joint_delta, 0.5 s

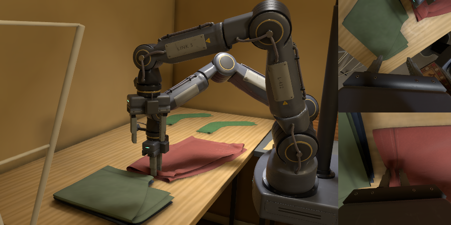R joints -28 72 15 61 -36 67 60, 507 128 17, -1 -5 -100, -9 -99 5, 25. L joints 15 14 7 91 -22 74 -52, 441 341 211, 0 -1 -100, -77 -64 1, 68. Torso joints 452. Base. Camera 50 1183 507, 35 -91 -23, -93 -37 3

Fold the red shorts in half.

R506494497514499493499486 L500500500499500501500500 B500500500
